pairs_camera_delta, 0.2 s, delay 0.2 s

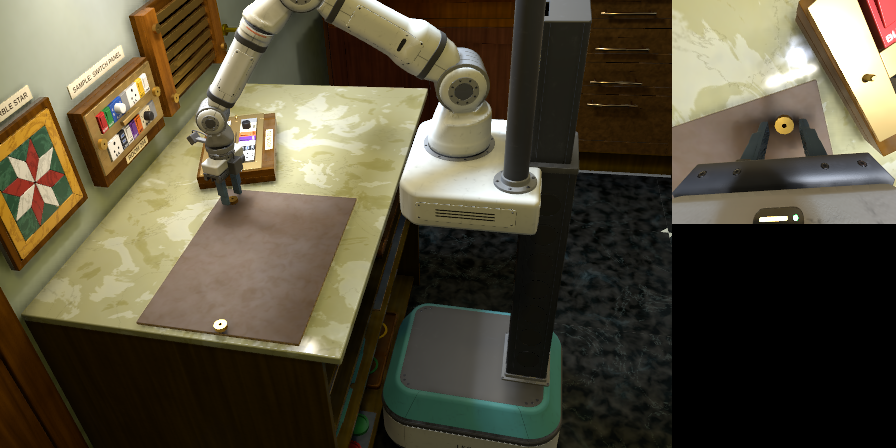R -264 -74 1642, 9 79 60, 47 -57 68, 41. Base. Camera 940, -9 -79 -60

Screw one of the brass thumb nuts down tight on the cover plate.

position x=+0 y=+5 z=+4 rotation rx=+0.0 ry=+0.0 rz=+0.1 grip=-38 | base forward=+0 left=+0 turn_left=+0.0
